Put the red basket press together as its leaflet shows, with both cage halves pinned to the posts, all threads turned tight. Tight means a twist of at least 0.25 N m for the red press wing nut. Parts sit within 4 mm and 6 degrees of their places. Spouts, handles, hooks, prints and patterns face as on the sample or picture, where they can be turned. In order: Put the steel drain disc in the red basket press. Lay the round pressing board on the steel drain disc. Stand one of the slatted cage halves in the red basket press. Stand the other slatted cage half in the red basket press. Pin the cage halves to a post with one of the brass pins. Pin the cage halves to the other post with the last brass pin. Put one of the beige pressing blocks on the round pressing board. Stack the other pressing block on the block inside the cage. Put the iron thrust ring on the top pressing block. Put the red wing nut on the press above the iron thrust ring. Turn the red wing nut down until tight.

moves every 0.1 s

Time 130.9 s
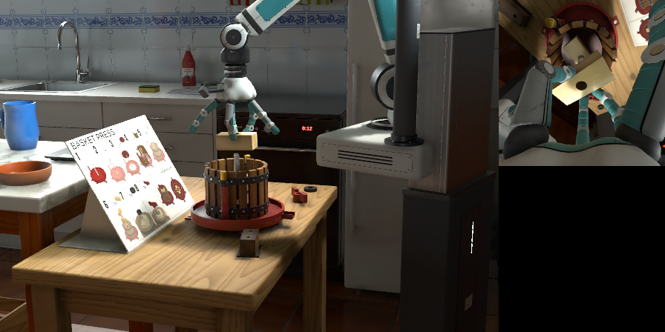C513 R492587704500600500530500595040t500471646i610465630m512525647r487524645l384462625e578469701

R501499500
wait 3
R501502500501499502500
R501504499501499504500
R501506499501499504500
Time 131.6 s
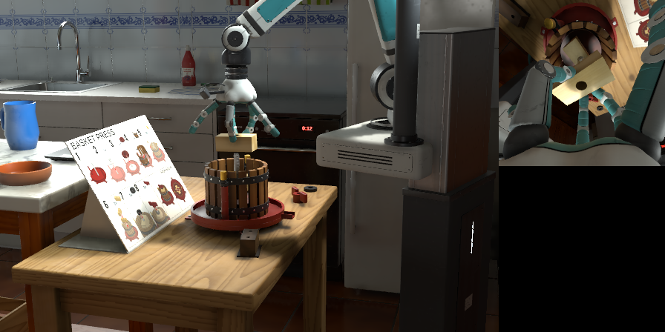C513 R492588704498600501530500596040t500471646i610465630m512525647r487524645l384462625e579469701

R502507500500499503500
R501511500
R501514500500500501500
R501520500
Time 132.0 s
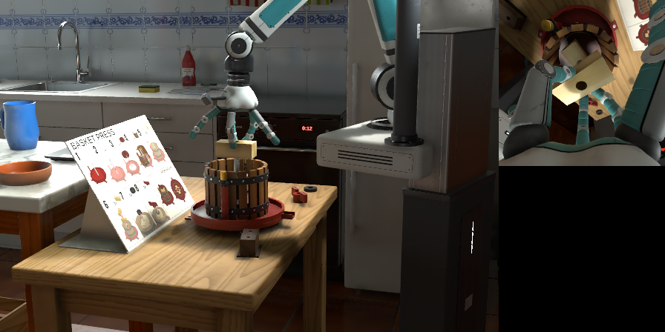C513 R492593704495600501529501596040t500471646i610465630m512525647r487524645l384462625e577469701

R501524501
R501525501
R501524501
R502518500
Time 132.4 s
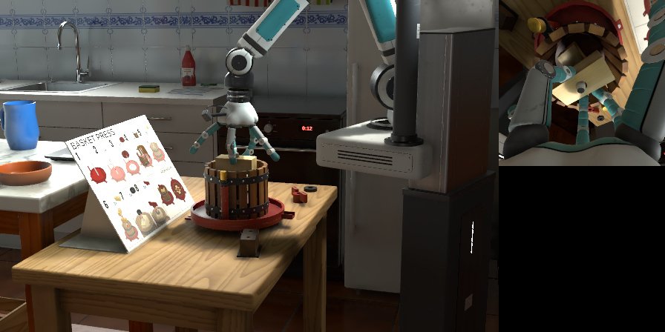C513 R492604704495600501529500596040t500471646i610465630m512525647r487524645l384462625e570471701

R502512500
hold
R501501501
hold
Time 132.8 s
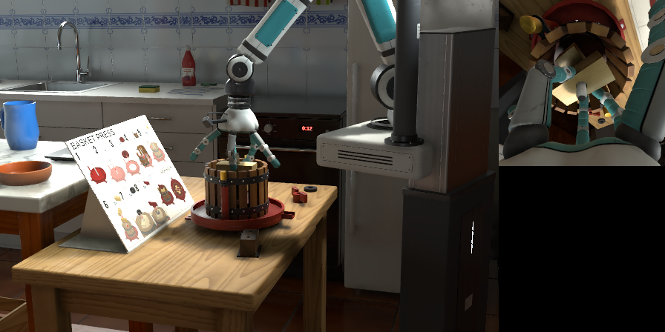C513 R492607704495600501529501596040t500471646i610465630m512525647r487524645l384462625e568472702

hold
Rt500495500i501499499m504505500r498500498
Rt500491500m505507499r495506498
Rt500488499
Rm506508499r495507498
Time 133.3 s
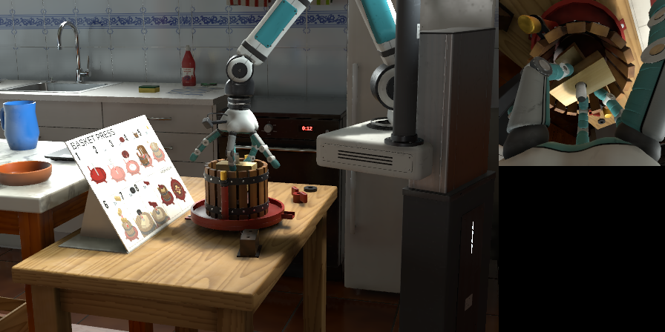C513 R492607704495600501529501596053t500463646i610464630m516530646r484528643l384462625e567472702

R501499500t500500501i501500499m504502500r495505502
Rt500505501m503499501r496502503
Rm502497501r498498503
Rr499498502
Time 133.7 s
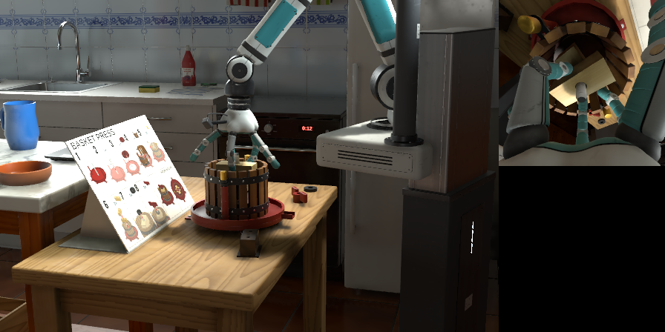C513 R492607704495600501529501596059t500463646i610464630m520532646r479532645l384462625e567472702

hold
Rt500501500
Rr500499501
hold
R501497500i503499499m500498500l504501504
R501489500r500499500
